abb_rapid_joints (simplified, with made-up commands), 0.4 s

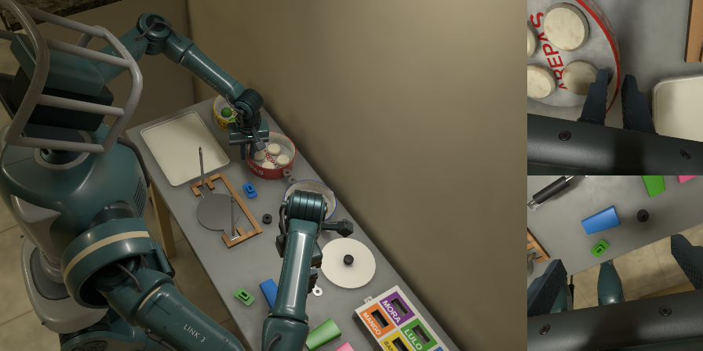R joints 100 67 -88 120 -82 97 -120, 380 -280 247, 1 0 -100, -12 -99 0, 110. L joints 87 35 -111 90 -93 67 -51, 485 176 44, 0 0 -100, -96 29 0, 16. Torso joints 395. Base. Camera 63 -684 1214, 29 53 -80, 90 -44 4
T_ROB_R: MoveAbsJ [99.8,67.3,-88.4,120.3,-81.7,97.0,-119.7], v10, fine, tool0;
T_ROB_R: g_MoveTo 110.0;
T_ROB_L: MoveAbsJ [87.2,35.4,-111.3,90.3,-92.8,67.1,-51.0], v10, fine, tool0;
T_ROB_L: g_MoveTo 15.8;
Set_torso [394.8];
Set_base [0.0,0.0,0.0];

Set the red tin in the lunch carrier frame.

T_ROB_L: MoveAbsJ [87.1,35.4,-111.3,90.3,-92.9,67.0,-51.2], v10, fine, tool0;
T_ROB_L: g_MoveTo 0.0;
